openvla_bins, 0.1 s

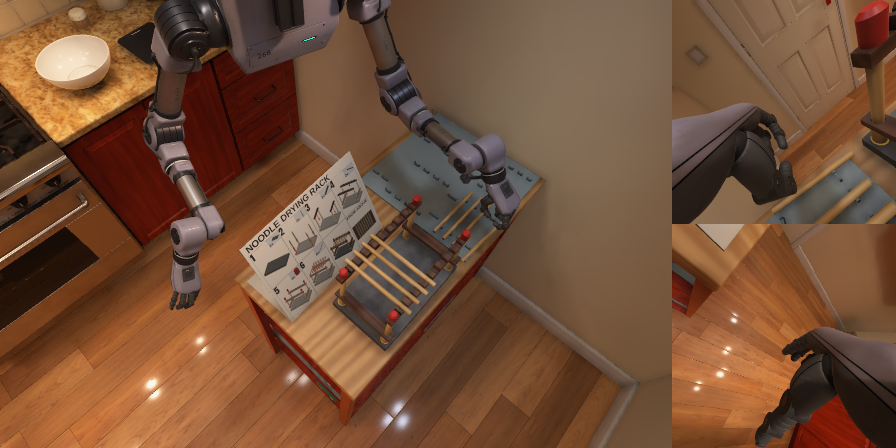R -448 174 1240, -60 29 74, 36 93 -7, 96, tips 15 -12 123, 26 105 124, 5 106 125, -16 106 122, -40 102 103. L 454 -8 1238, 0 57 82, -60 -66 46, 7, tips 16 -30 108, 22 -62 109, 5 -43 74, -11 -40 66, -27 -38 59. Base. Camera 1204, 0 -51 -86

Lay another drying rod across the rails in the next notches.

128 128 128 128 128 128 255 128 128 128 128 128 128 128 128 128 128 128 128 128 128 128 132 135 141 131 119 116 21 128 128 128 128 128 128 128 128 128 128 128 128 128 128 128 128 128 128
